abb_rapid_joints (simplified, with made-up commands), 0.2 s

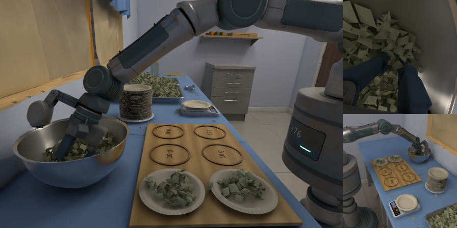R joints -3 77 50 40 31 62, 868 122 39, 43 35 -83, 90 -8 43, 13. Torso joints 221. Base. Camera 617 531 342, -6 -94 -33, -100 5 3
MoveAbsJ [-2.8,76.7,50.2,39.7,30.6,61.9], v10, fine, tool0;
g_MoveTo 13.2;
Set_torso [220.7];
Set_base [0.0,0.0,0.0];

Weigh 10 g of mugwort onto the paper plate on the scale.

MoveAbsJ [-2.8,76.4,50.4,39.6,30.7,62.0], v10, fine, tool0;
g_MoveTo 13.0;
Set_base [0.2,-0.2,0.0];
